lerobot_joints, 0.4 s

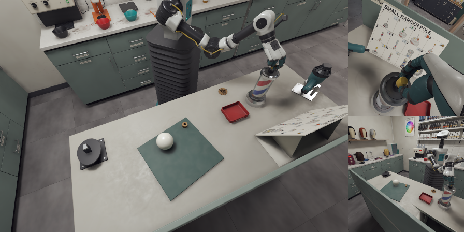R joints 56 -6 84 -20 -100 37, 638 -219 279, 17 17 -97, 78 -63 2, 14, tips 15 32 123, 26 62 125, 10 61 126, -10 43 56, -22 42 51. Torso joints 370. Base. Camera 503 -1049 841, -28 50 -82, 90 44 -4
{"j1.pos": 56.1, "j2.pos": -6.5, "j3.pos": 83.5, "j4.pos": -20.4, "j5.pos": -99.8, "j6.pos": 36.7, "grip.pos": 15, "thumb_x.pos": 14.7, "thumb_y.pos": 32.1, "thumb_z.pos": 123.3, "index_x.pos": 26.1, "index_y.pos": 61.6, "index_z.pos": 125.2, "middle_x.pos": 10.0, "middle_y.pos": 60.9, "middle_z.pos": 125.8, "ring_x.pos": -9.9, "ring_y.pos": 42.8, "ring_z.pos": 56.1, "little_x.pos": -21.6, "little_y.pos": 41.7, "little_z.pos": 51.3, "t1.pos": 370.1, "forward.pos": 0.0, "left.pos": 0.0, "turn_left.pos": 0.0}

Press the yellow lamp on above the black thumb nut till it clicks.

{"j1.pos": 55.9, "j2.pos": -6.4, "j3.pos": 83.4, "j4.pos": -20.4, "j5.pos": -99.5, "j6.pos": 36.7, "grip.pos": 0, "thumb_x.pos": 19.0, "thumb_y.pos": 66.1, "thumb_z.pos": 107.0, "index_x.pos": 21.0, "index_y.pos": 42.9, "index_z.pos": 117.7, "middle_x.pos": 5.3, "middle_y.pos": 40.8, "middle_z.pos": 115.4, "ring_x.pos": -10.0, "ring_y.pos": 42.9, "ring_z.pos": 55.7, "little_x.pos": -21.9, "little_y.pos": 41.6, "little_z.pos": 51.7, "t1.pos": 370.1, "forward.pos": 0.2, "left.pos": 0.1, "turn_left.pos": 0.0}
